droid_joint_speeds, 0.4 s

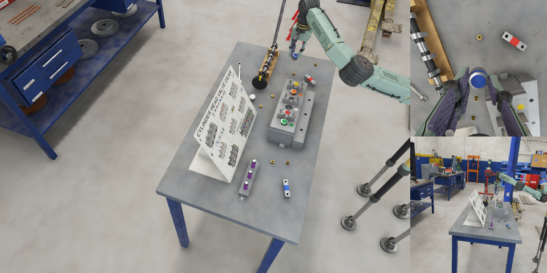R joints -44 112 82 76 -110 -102 54, 794 27 183, 1 0 -100, -100 0 -1, 29. Torso joints 602. Base. Camera 407 1252 1107, 38 -47 -80, -80 -60 -3

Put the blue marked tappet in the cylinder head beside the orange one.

[-0.57, 0.07, -0.23, 0.17, -0.09, -0.16, 0.30, 0.84, 0.001, 0.000, 0.000, 0.000]
